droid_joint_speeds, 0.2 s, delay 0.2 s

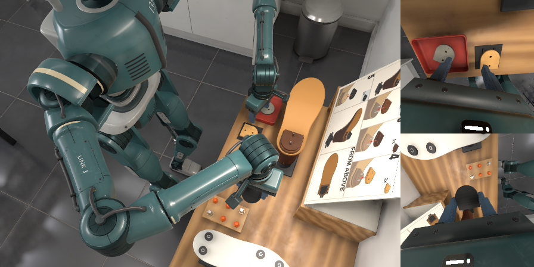R joints 93 43 -94 98 -88 89 -36, 482 -196 274, 0 -1 -100, -100 -1 0, 49. L joints 67 39 -100 104 66 -71 52, 395 150 64, 0 0 -100, -31 -95 0, 70. Torso joints 482. Base. Camera 529 -454 1054, -26 40 -88, 91 40 -9

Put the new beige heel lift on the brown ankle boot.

[0.00, 0.00, 0.00, 0.00, 0.00, 0.00, 0.00, 0.64, -0.08, -0.26, 0.07, -0.09, -0.07, -0.12, 0.54, 0.37, 0.000, 0.000, 0.000, 0.00]
